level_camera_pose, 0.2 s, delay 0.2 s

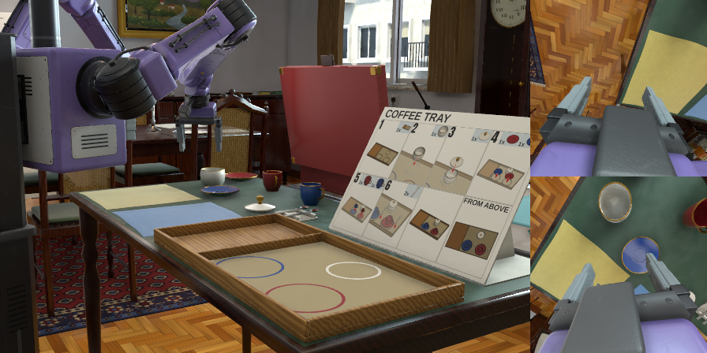R -181 207 1722, 3 97 25, 99 0 -11, 94. L -426 188 1849, 0 100 0, 58 0 -81, 94. Base. Camera 342, 0 17 99, 100 0 0
R455552680503597525599500489094 L393547712500600500558500419094 B500500500

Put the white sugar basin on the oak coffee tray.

R456552684502596527600500494094 L394547712500600500558500419094
